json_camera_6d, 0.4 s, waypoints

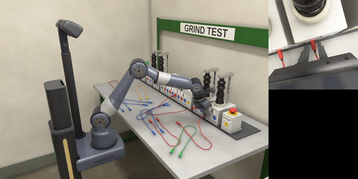R 438 146 1389, 42 76 49, 42 32 -85, 28. Base. Camera 1581, -5 -93 -37
{"arm": {"position": [0.438, 0.146, 1.389], "rotation": [0.803, -0.566, 0.187, 0.421, 0.316, -0.850], "gripper": 0.028}, "base": [0.000, 0.000, 0.000]}

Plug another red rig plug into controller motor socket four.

{"arm": {"position": [0.391, 0.123, 1.369], "rotation": [0.647, -0.645, 0.405, 0.678, 0.245, -0.693], "gripper": 0.028}, "base": [0.000, 0.000, 0.000]}
